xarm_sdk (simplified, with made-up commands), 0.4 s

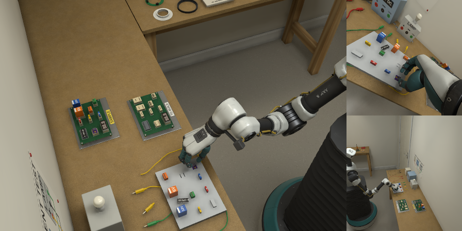R 552 -326 49, 7 -2 -100, 98 -18 7, 19, tips 15 31 124, 24 65 125, 6 65 125, -10 40 66, -21 39 59. Base. Camera 953 172 1140, -33 -51 -80, -84 55 -1
arm.set_servo_cartesian([551.8, -326.2, 48.9, 175.8, 0.2, 79.5])
arm.set_gripper_position(170)
arm.move_thumb(15.3, 30.6, 123.8)
arm.move_index(23.8, 64.7, 124.9)
arm.move_middle(6.1, 64.8, 124.6)
arm.move_ring(-10.0, 39.9, 65.7)
arm.move_little(-21.2, 38.8, 59.4)
base.move(0.0, 0.0, 0.0)

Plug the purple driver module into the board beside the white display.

arm.set_servo_cartesian([552.5, -326.1, 31.1, 175.8, 0.2, 79.5])
arm.set_gripper_position(186)
arm.move_thumb(15.4, 28.9, 124.6)
arm.move_index(23.6, 65.4, 125.8)
arm.move_middle(6.1, 65.8, 125.5)
arm.move_ring(-9.6, 39.8, 66.2)
arm.move_little(-21.4, 38.8, 60.3)
base.move(0.0, -0.1, 0.0)
